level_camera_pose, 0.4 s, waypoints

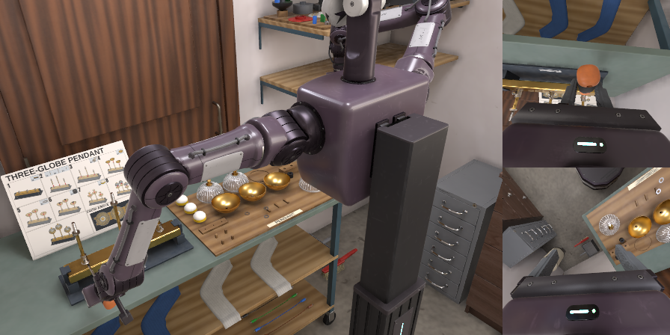R 318 568 1464, 7 100 -3, -99 6 -13, 110. L -435 833 813, -41 72 55, -81 -1 -59, 32. Base. Camera 933, -2 49 87, 100 4 0
R579642616507600497401506487110 L391708453459572555419499441032 B500500500

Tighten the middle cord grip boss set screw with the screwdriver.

L390708455451571550420487441000
